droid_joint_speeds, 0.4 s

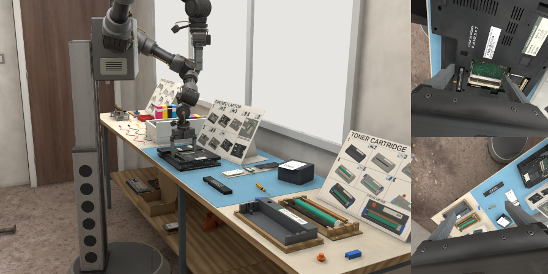R joints -13 126 17 114 -75 32 128, 389 -500 1322, 0 0 -100, 0 100 0, 110. L joints 64 -4 -118 86 -63 -24 112, 355 2 851, 0 0 -100, 93 36 0, 105. Torso joints 931. Base. Camera 258 -2147 1457, 9 97 -24, 100 -10 0

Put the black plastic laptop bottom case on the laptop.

[0.00, 0.00, 0.00, 0.00, 0.00, 0.00, 0.00, 0.00, -0.04, 0.00, -0.02, -0.07, 0.05, -0.01, -0.06, 0.14, 0.000, 0.000, 0.000, 0.000]
